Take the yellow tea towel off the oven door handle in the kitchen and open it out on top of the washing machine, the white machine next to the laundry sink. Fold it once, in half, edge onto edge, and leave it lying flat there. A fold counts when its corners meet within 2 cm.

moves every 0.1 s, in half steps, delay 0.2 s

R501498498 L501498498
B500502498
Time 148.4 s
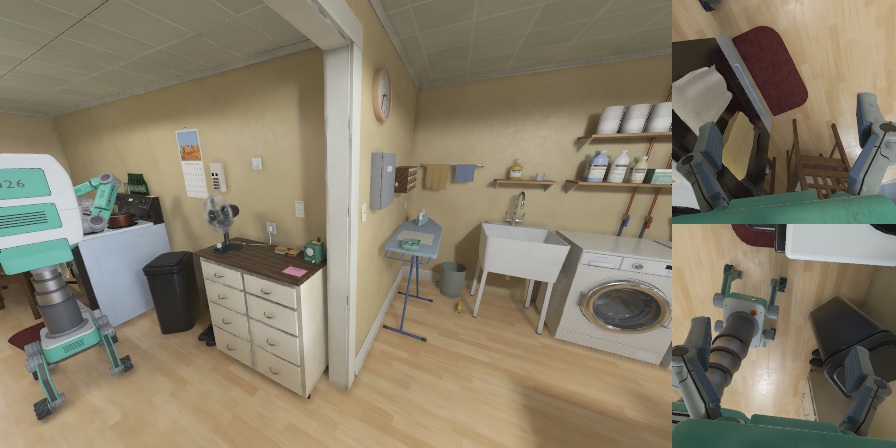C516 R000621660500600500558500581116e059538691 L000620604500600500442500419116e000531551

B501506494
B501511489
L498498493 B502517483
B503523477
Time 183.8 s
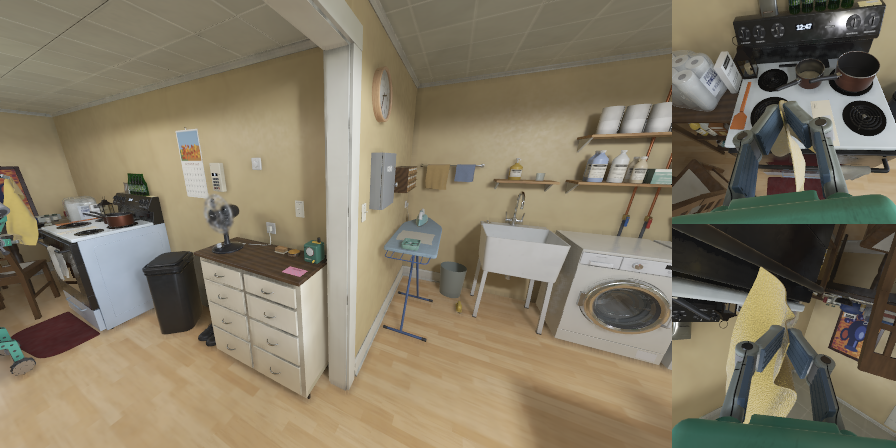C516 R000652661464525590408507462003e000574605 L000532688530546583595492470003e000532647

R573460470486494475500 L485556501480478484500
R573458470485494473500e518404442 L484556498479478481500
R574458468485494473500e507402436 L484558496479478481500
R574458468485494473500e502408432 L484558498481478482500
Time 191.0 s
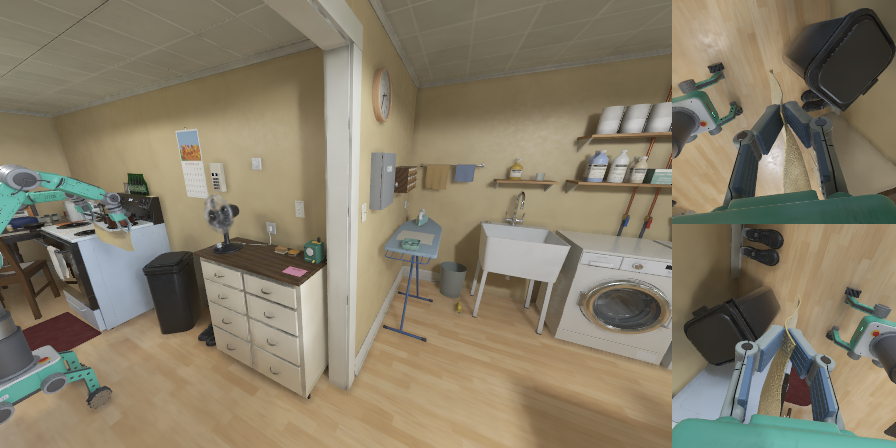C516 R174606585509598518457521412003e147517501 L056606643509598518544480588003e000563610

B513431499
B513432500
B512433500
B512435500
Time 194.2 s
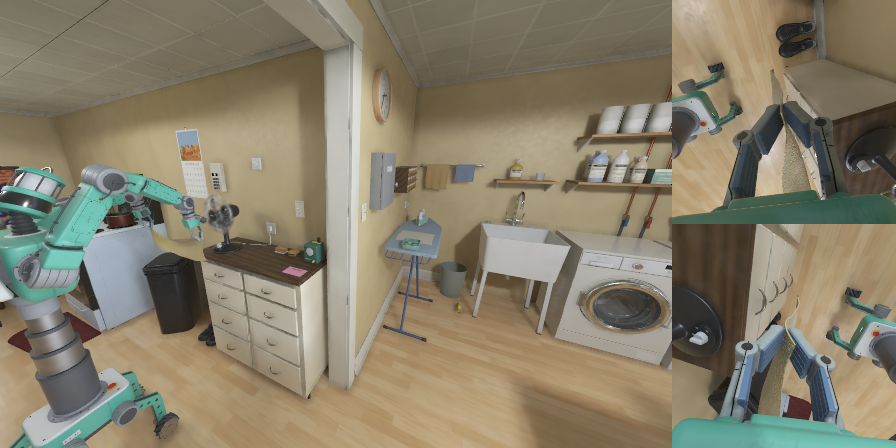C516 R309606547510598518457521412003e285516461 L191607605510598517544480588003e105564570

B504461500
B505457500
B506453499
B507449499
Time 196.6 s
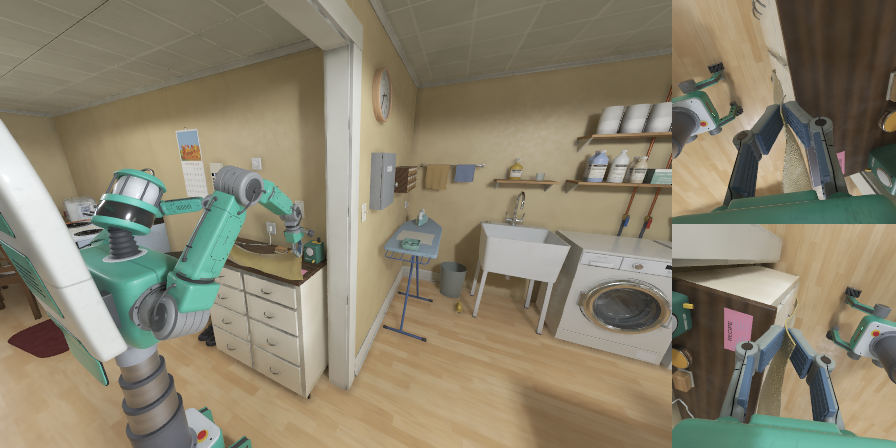C516 R459606491509598518456521413003e432517407 L342606550509598518545480587003e253564518

B504464500
B504469500
B503475500
B502482500
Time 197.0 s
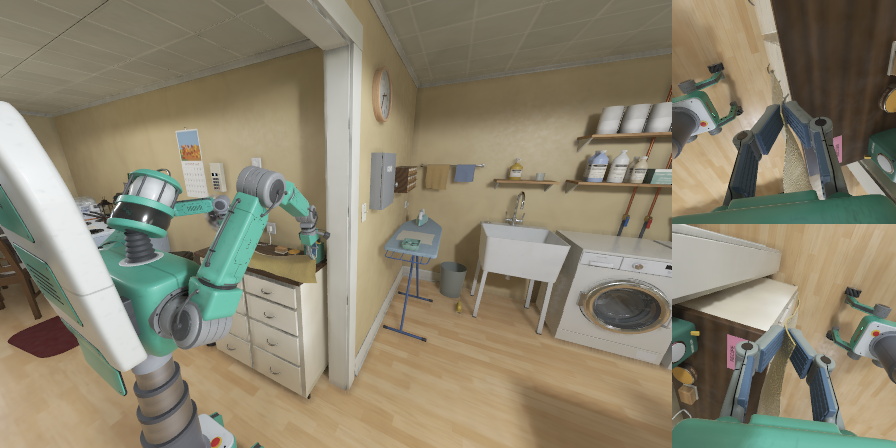C516 R476606486509598518456521413003e450517401 L359606545509598518545480587003e270564512

B502488500
B501493500
B500496500
B500495500
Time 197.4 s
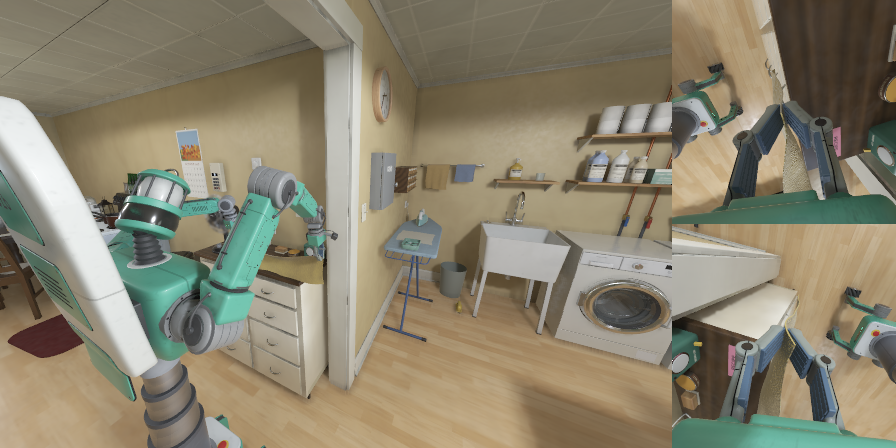C516 R483606483509598518456521413003e458516398 L366606542509598518545480587003e278564509

B502489500
B503482500
B503475500
B503469500
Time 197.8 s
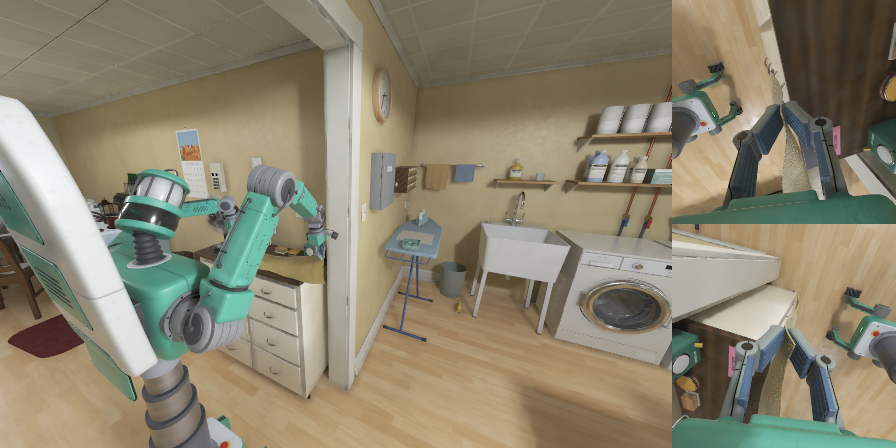C516 R485606483510598518456521413003e463517397 L368607542510598517544480587003e283564507

B504464500
B505460500
B506455500
B506451500
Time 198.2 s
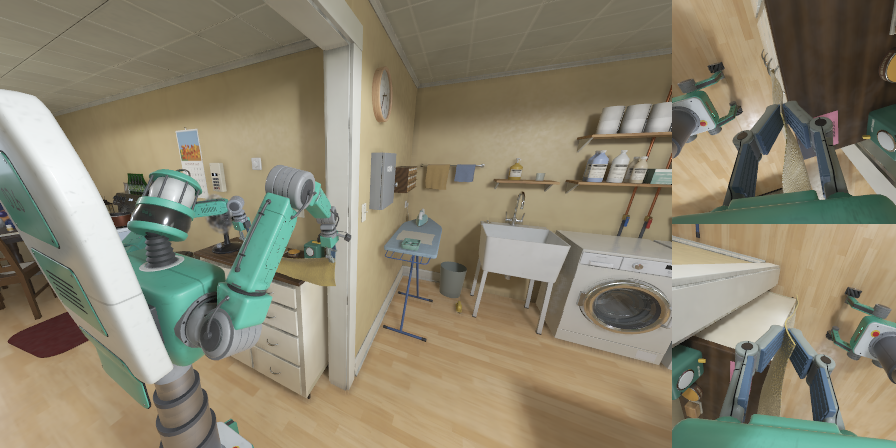C516 R499606477510598518456521413003e474517392 L382606536509598518545480587003e295563504

B506447500
B507443500
B508439500
B508436500
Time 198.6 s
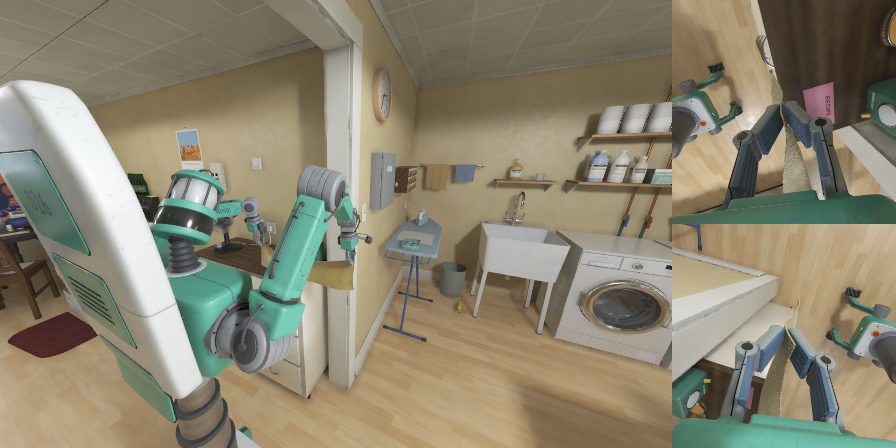C516 R520606470510598518456521413003e494517385 L403606529509598518545480587003e315563496

B508433500
B508430500
B508429500
B509429500
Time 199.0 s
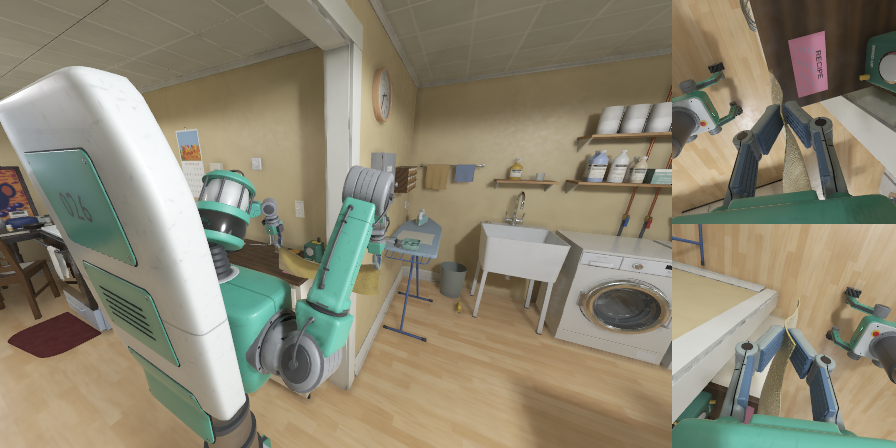C516 R547606460510598518456521413003e520517375 L430606519509598518545480587003e341563487

B509429500
B509428500
B508429500
B508430500
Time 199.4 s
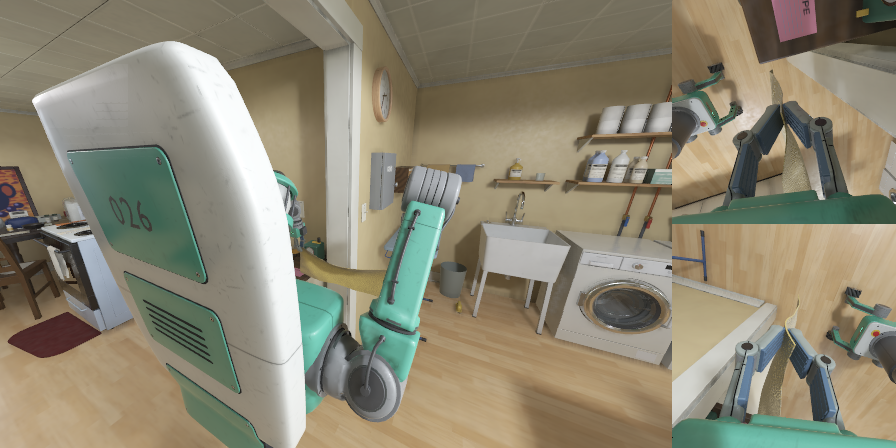C516 R578606449510598518456521413003e550517365 L460606508509598518545480587003e371563476

B508431500
B508433500
B508436500
B508440500
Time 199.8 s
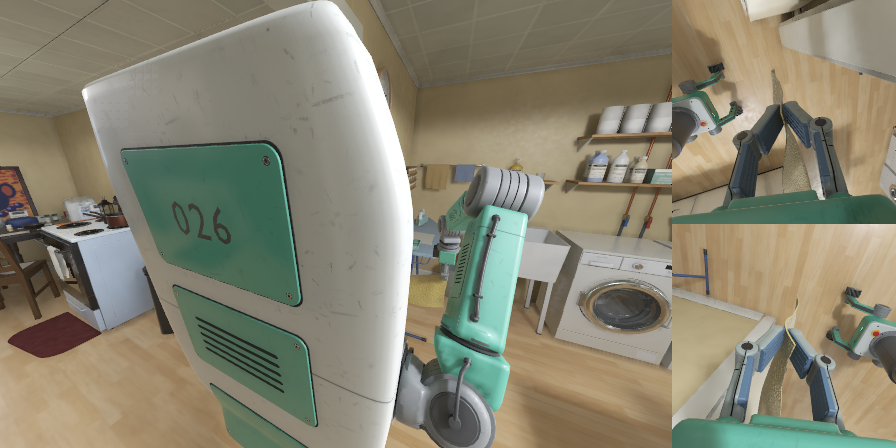C516 R607606438510598518456521413003e579517354 L489606497509598518545480587003e400563465

B507443500
B506447500
B506452500
B506456500
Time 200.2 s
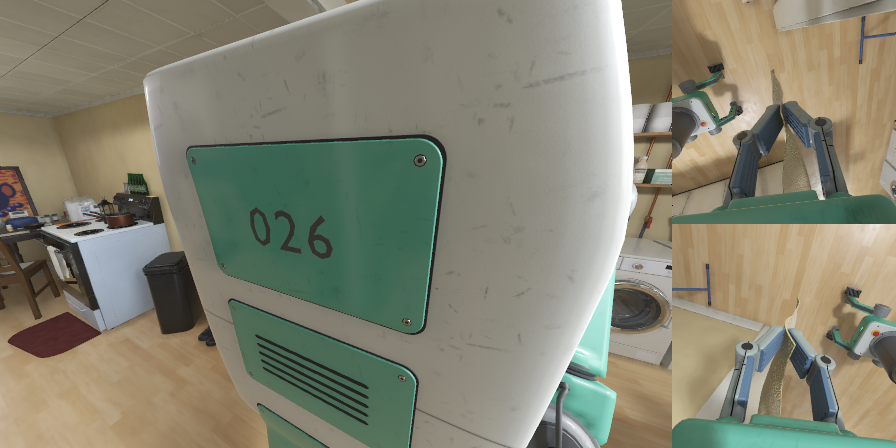C516 R632606429509598518456521413003e605517345 L515606488509598518545480587003e425564456

B505461500
B504466500
B503472500
B502478500
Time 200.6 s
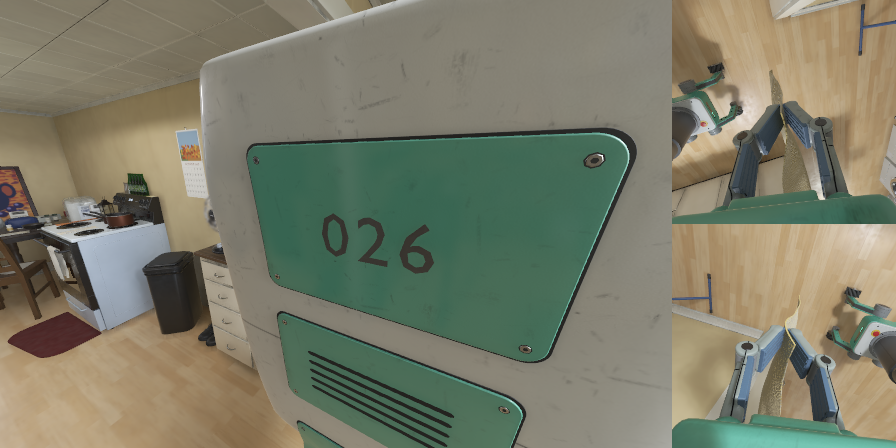C516 R650607423509598518456521413003e623517338 L533606482509598518545480587003e444564449

B502484500
B501490500
B501495500
hold
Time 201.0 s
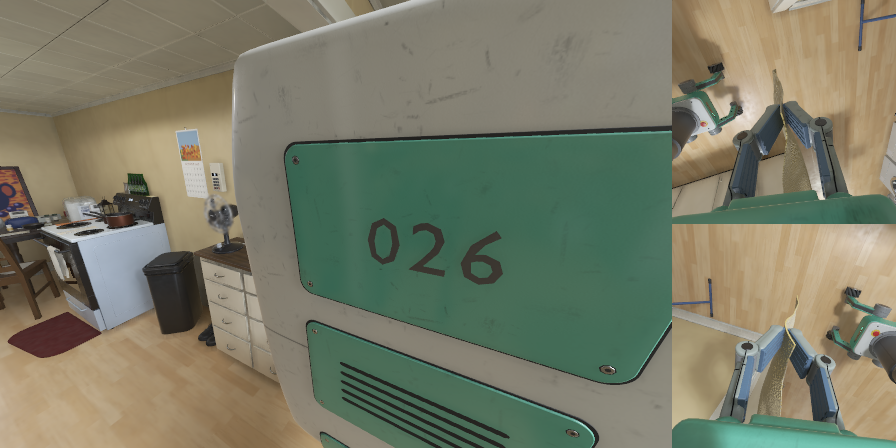C516 R658606419509598518456521413003e633516335 L541606478509598518545480587003e453564445

hold
hold
hold
hold
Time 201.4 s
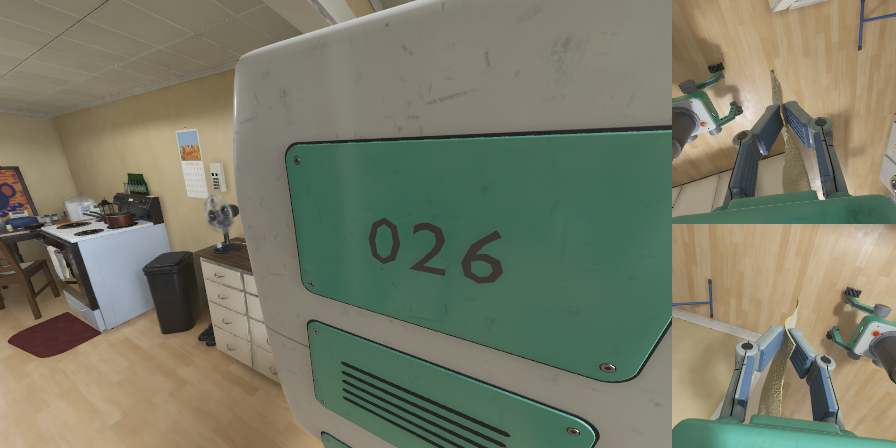C516 R658606420510598518456521413003e634516334 L541606479509598518545480587003e455564445

hold
B502500500
B505499500
B509497500
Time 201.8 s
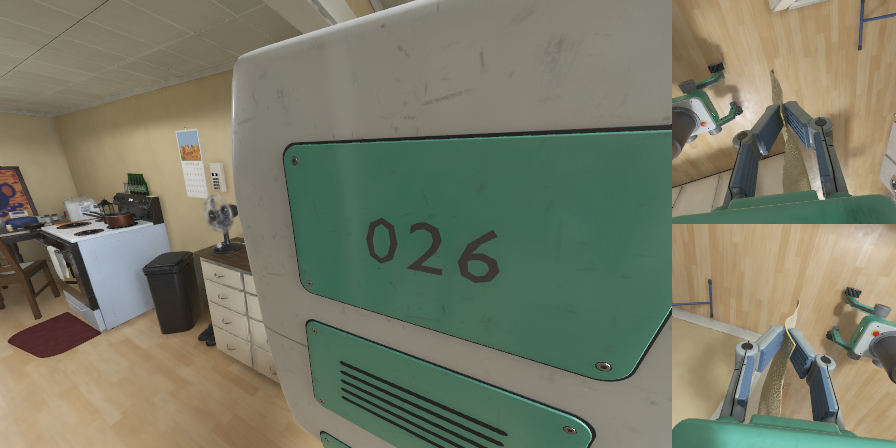C516 R658606420510598518456521413003e634517334 L541606479509598518545480587003e455564445

B513496500
B518494500
B522493500
B525492500
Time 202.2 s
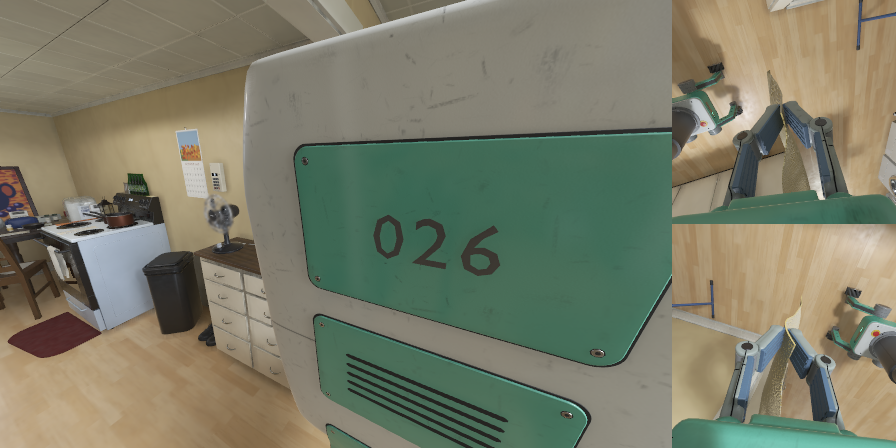C516 R661606423510598518456521413003e637517337 L544606482509598518545480587003e458564448

B528491500
B532490500
B536489500
B539487500
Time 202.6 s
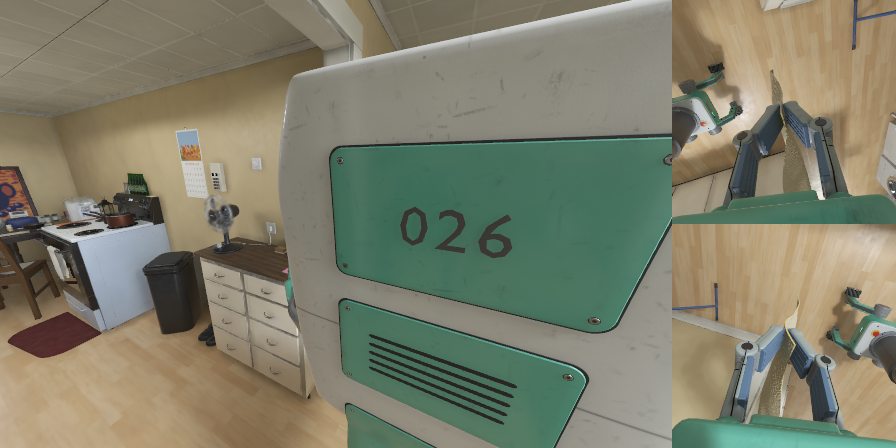C516 R670606432510598518456521413003e645517345 L553606491509598518545480587003e466563456

B542486500
B546485500
B549484500
B552483500
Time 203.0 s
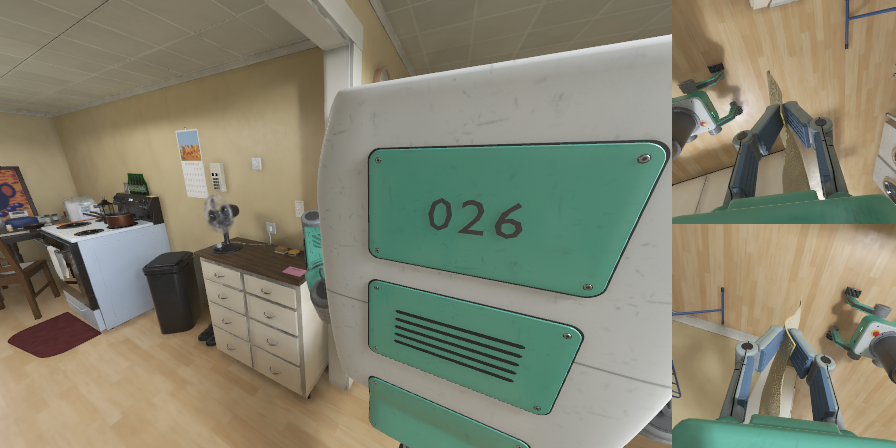C516 R685606447510598518456521413003e662517362 L568606506509598518545480587003e482563473

B554482500
B557482500
B559481500
B561480500
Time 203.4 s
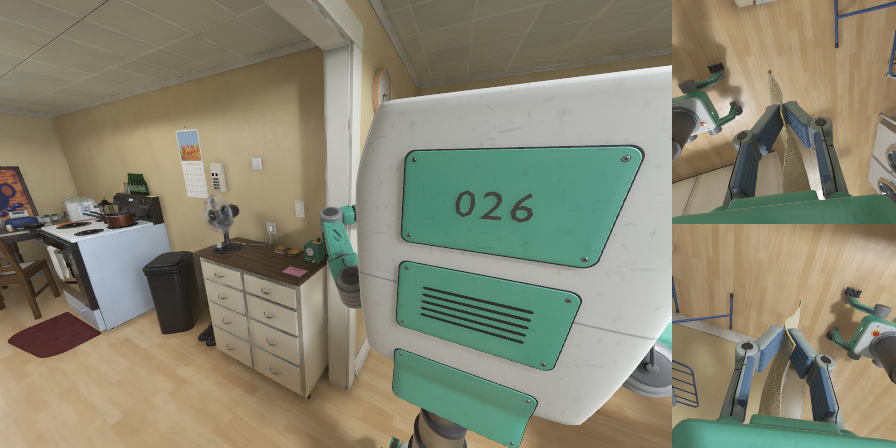C516 R703606465510598518456521413003e679517380 L586606524509598518545480587003e500563490

B563480500
B565479500
B566479500
B568478501
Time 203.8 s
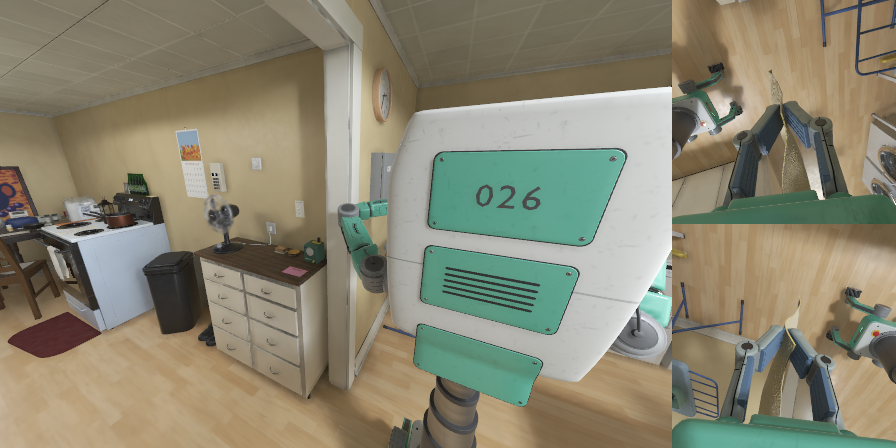C516 R721606483510598518456521413003e695517395 L604606542509598518545480587003e515563506

B569478500
B569477500
B570477500
B571477500
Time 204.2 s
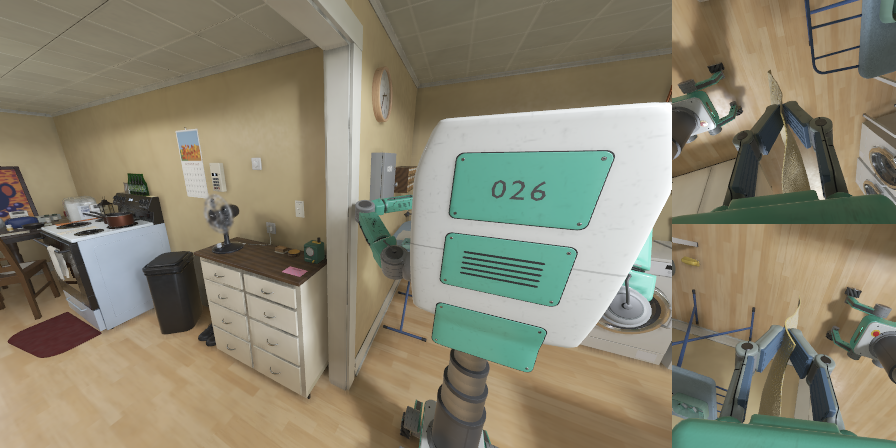C516 R743606505510598518456521413003e717517417 L626606564509598518545480587003e537564528

B571477500
B571477500
B571477500
B571477500
